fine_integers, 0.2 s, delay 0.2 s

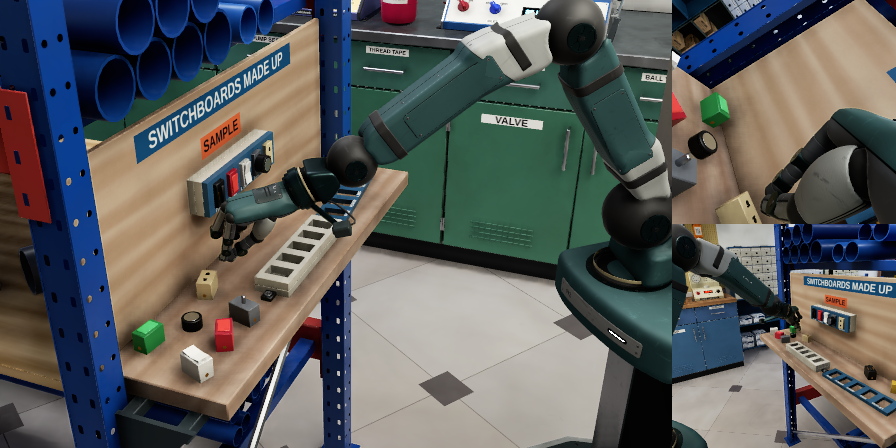R 706 -130 940, 42 -27 -87, 91 6 42, 0, tips 15 38 124, 18 49 125, 6 43 68. Base. Camera 910 936 1551, -30 -83 -47, -94 34 -1
70621,-13036,93953,18619,18516,1488,0,1472,3793,12424,1759,4863,12474,633,4342,6828,0,0,0

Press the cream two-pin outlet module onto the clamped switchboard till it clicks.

73475,-15482,93232,18806,18312,1406,0,1504,4335,12254,1771,4890,12450,653,4323,6888,2,0,0
